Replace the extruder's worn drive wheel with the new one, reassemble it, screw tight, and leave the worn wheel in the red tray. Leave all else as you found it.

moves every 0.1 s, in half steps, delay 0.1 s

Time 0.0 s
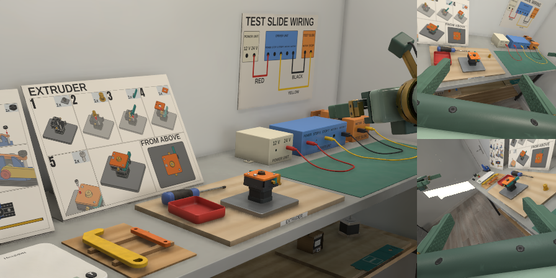C514 R634560600412515454460529587110e730504600 L568545492472523593594489531110e639497411

hold
B501503498
B505510494
B511520488
B516530481
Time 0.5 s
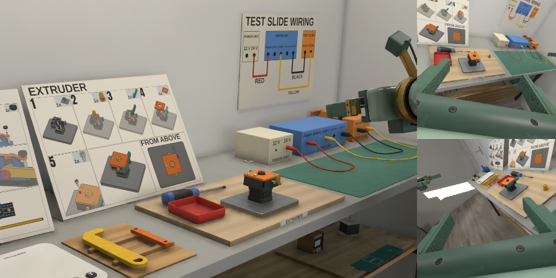C514 R633560599412514455461529587110e729504598 L566544492473523593595489530110e637497410

B521540475
B525548471
B529553468
B531557465
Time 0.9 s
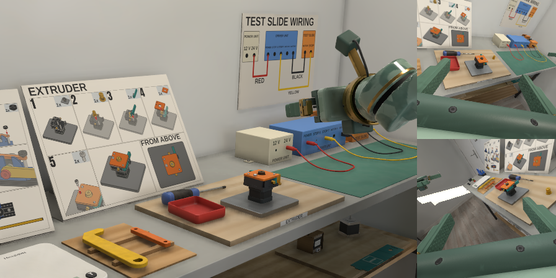C514 R623560590409515462467529590110e720504585 L548544489480523595597489523110e616497403

B533560462
B533561462
B532559464
B530556466
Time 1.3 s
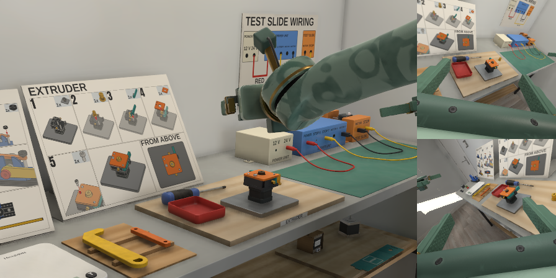C514 R608560580405515472477529593110e704504565 L522545487491523597599489512110e581497395

B527551469
B524544473
B519535478
B513526484
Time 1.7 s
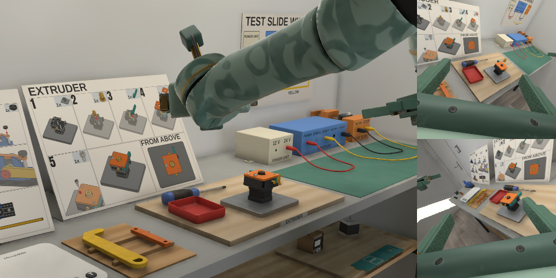C514 R595560573403515480485529594110e689504549 L502545488499523597599489504110e551497391

B508516491
hold
hold
R504500502 L504498502
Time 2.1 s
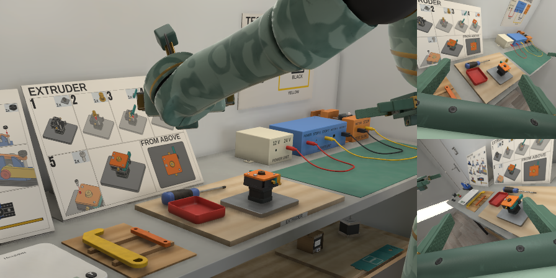C514 R591560572403515482487529595110e683504544 L496545488501523597599489501110e540497390

hold
hold
R490500500503498498460 L499500508497500495460
R485502503507494493500 L502498523491500491500
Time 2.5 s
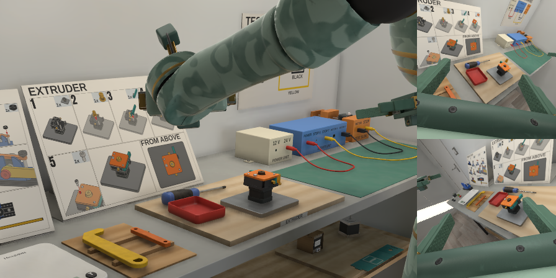C514 R591560572403515482487529595110e683504544 L496545488501523597599489502110e540497390

R473504507511486488500 L505498545484502487500
R459506507515482482500 L506498561477502482500
R451508510518480477500 L506498571474502477500
R450508508520478476500 L504496573473502475500
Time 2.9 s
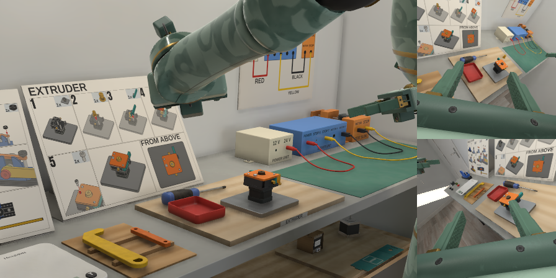C514 R584561573407526474480522595070e681503549 L498545499506535594597477503070e532494392

R451508510520478476500 L506494571473502475500
R451508510521478478500 L506496571471502476500
R452508512521478478500 L506496571471502476500
R452508512520478476500 L506496571471500476500
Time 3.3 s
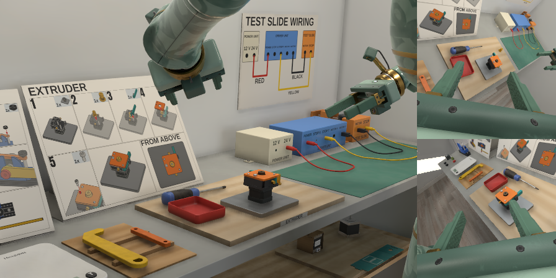C514 R574563575417544466467512594070e673501561 L499544514515550585592461507070e514488403

R453508513520478476500 L508494570470500475500
R455508512520478476500 L508494570470502475500
R455508512520478476500 L508494570471502476500
R453506513521478478500 L509494572473502475500
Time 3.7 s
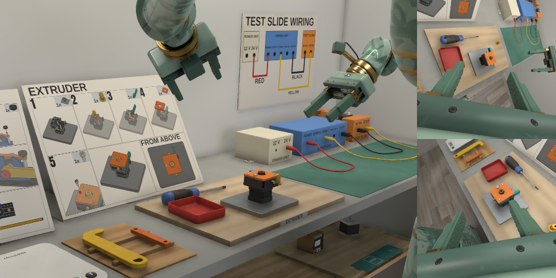C514 R564565577432562461454505589070e661497571 L500543529526563573584447515070e504485420

R453506513521478478500 L509494572473502475500
R453506513522478475500 L509492572471502476500
R453506513522478475500 L509492569471502476500
R453504513521478478500 L509492565475502478500
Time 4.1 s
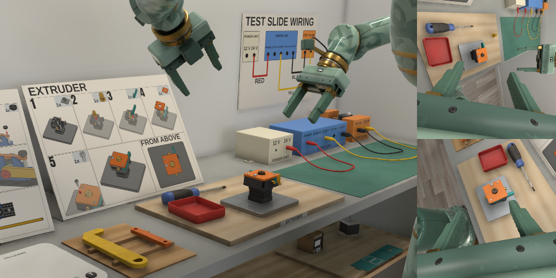C514 R554567580450578462441501580070e645493577 L502542544539570560574437525070e501483442

R454504515520480479500 L507494549481500484500
R459504514520482479500 L505496531488500489500
R468502510516486484500 L504498512
R479500505510490490500
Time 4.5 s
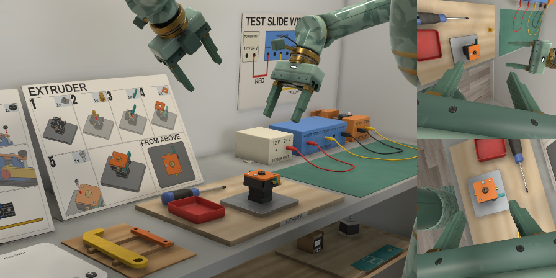C514 R545568583467589468430500571070e626488578 L503541554548572551566433533070e504479461

R491498501505494494500
hold
hold
hold
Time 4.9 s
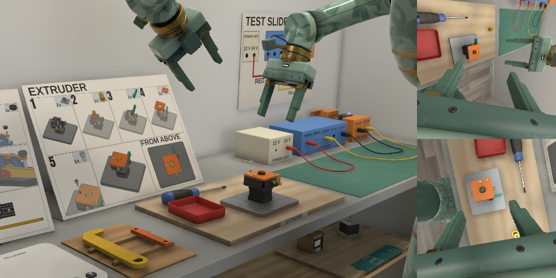C514 R543568583471591469427500569070e619486577 L503541553548572551566433533070e504478462

hold
hold
hold
L500498500
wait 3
R502498499 L502498499
hold
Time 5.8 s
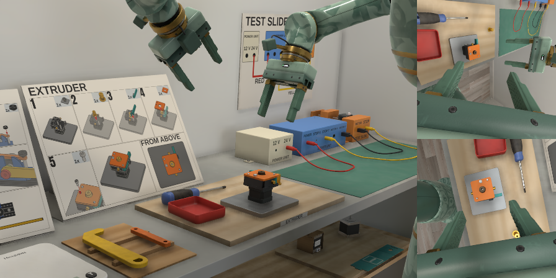C514 R543568583471591469427500569070e619486577 L503541554548572551567433533070e504478462

hold
Re508508504 Le497506495
hold
Re511512509 L499498498e493512493
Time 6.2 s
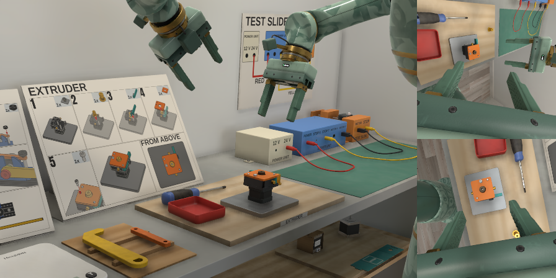C514 R543568583471591469427500569070e620486577 L503541553548572551567433533070e504479462

Re510512510 Le493510493
Re512516511 Le491514491
R499496498e511512512 Le491512494
Re511514512 L502498499e491514494
